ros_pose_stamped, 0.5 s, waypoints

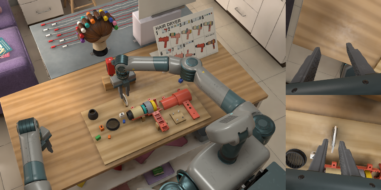R 737 -1 98, -1 0 -100, -18 -98 0, 26. L 618 527 180, 0 0 -100, 35 -94 0, 63. Base. Camera -149 546 1502, 47 -36 -80, -61 -80 0
right_pose: {position: {x: 0.7371, y: -0.0015, z: 0.0981}, orientation: {x: -0.996, y: 0.092, z: 0.003, w: 0.001}}
right_gripper: {position: 0.0262}
left_pose: {position: {x: 0.6176, y: 0.5265, z: 0.1802}, orientation: {x: -0.984, y: -0.176, z: 0.001, w: 0.001}}
left_gripper: {position: 0.0628}
base: {forward: 0.0000, left: 0.0000, turn_left: 0.000}

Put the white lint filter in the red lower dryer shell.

right_pose: {position: {x: 0.7375, y: -0.0009, z: 0.0944}, orientation: {x: -0.996, y: 0.092, z: -0.001, w: 0.004}}
right_gripper: {position: 0.0002}
left_pose: {position: {x: 0.6174, y: 0.5261, z: 0.1806}, orientation: {x: -0.984, y: -0.176, z: 0.001, w: 0.001}}
